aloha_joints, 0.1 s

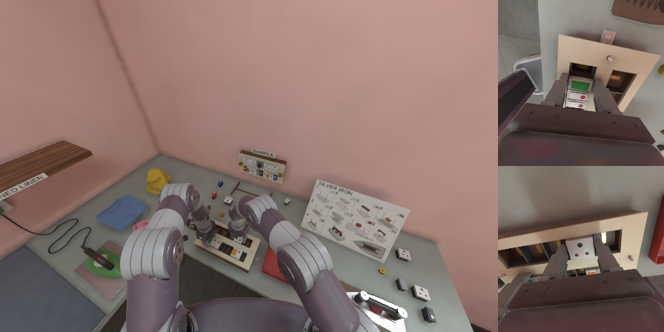R joints -32 63 23 62 0 32 -126, 466 65 58, 0 0 -100, -39 -92 0, 53. L joints 5 46 42 75 3 18 -120, 451 219 58, 0 -2 -100, 92 -39 1, 50. Torso joints 823. Base. Camera 30 4 910, 77 2 -64, 2 -100 0
[0.084, 0.794, 0.734, 1.302, 0.048, 0.306, -2.100, 0.53, -0.559, 1.107, 0.397, 1.081, 0.005, 0.551, -2.190, 0.57, 0.823, 0.000, 0.000, 0.000]

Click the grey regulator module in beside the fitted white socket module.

[0.083, 0.770, 0.733, 1.318, 0.048, 0.315, -2.099, 0.60, -0.561, 1.078, 0.398, 1.099, 0.004, 0.560, -2.188, 0.64, 0.824, 0.000, 0.000, 0.000]
